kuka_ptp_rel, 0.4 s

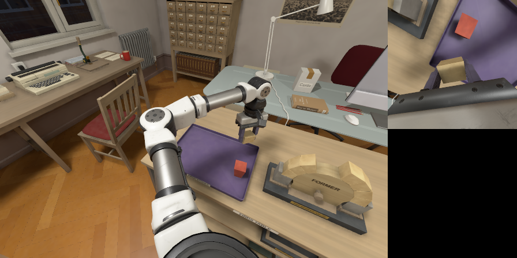R joints -40 93 85 93 81 95 96, 759 -78 130, -10 -6 -99, -50 86 0, 50. Torso joints 621. Base. Camera 250 22 618, 70 19 -68, 26 -97 0

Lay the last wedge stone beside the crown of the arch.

PTP_REL {A1 4.49, A2 3.11, A3 -4.54, A4 2.88, A5 -7.82, A6 -0.88, A7 -25.06}
GRIP(37.7)
